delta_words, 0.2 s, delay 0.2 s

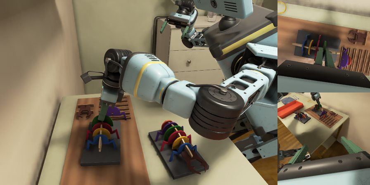R 181 251 1098, -44 60 -66, -87 -13 47, 110. L -123 410 570, -32 95 -3, -7 1 100, 8. Base. Camera 519, 0 49 87, 100 -1 0

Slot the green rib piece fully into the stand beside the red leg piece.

R right 0 L left 7 up 19 away 12 tipaway 0 open 10 B500500500
